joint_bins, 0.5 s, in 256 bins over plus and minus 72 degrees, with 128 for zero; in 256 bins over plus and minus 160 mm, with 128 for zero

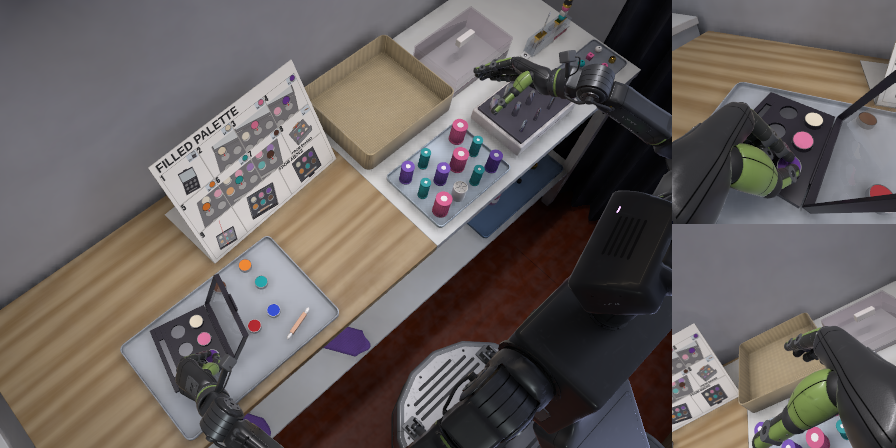R joints 17 70 2 119 -110 54 -95, 504 -305 295, 41 75 -52, 86 -51 -7, 96, tips 15 -12 123, 21 106 124, 4 106 125, -13 107 122, -28 104 102. L joints 6 59 -1 76 83 -40 22, 520 504 38, 33 -54 -78, -86 -52 0, 0, tips 16 -35 124, 17 -52 126, 6 -44 75, -10 -40 66, -21 -39 60. Torso joints 384. Base. Camera 72 558 1378, 33 -32 -89, -67 -74 1

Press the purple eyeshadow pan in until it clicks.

129 128 127 128 128 128 128 255 128 128 128 128 128 128 128 128 128 128 128 128 128 128 128 129 125 127 124 129 129 124 0 128 123 129 128 128 128 128 128 128 128 128 128 128 128 128 128 128 128 128
